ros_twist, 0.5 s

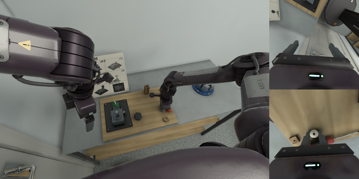R 444 -314 37, 0 0 -100, 95 -30 0, 30. L 354 100 373, -2 28 -96, -95 -30 -6, 110. Base. Head -17 52. Camera 128 -23 752, 58 -17 -79, -29 -96 0

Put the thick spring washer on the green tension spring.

right_twist: {linear: {x: -0.001, y: 0.000, z: 0.024}, angular: {x: 0.00, y: 0.00, z: 0.00}}
right_gripper: {position: 0.000}
left_twist: {linear: {x: 0.001, y: 0.000, z: 0.000}, angular: {x: 0.00, y: 0.00, z: 0.00}}
left_gripper: {position: 0.110}
cmd_vel: {linear: {x: 0.000, y: 0.000}, angular: {z: 0.000}}
head: {pan: 0.00, tilt: 0.00}
